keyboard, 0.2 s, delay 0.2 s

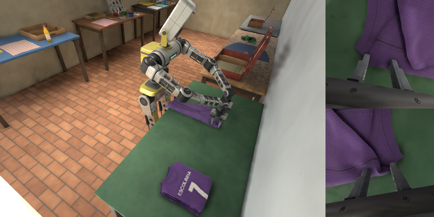R 452 929 878, 0 100 -1, 86 0 -51, 43. L 528 930 1006, 0 100 0, -86 0 52, 43. Base. Camera 1752, 4 67 74, 100 -5 0

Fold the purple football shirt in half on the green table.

R> f1 L> f1
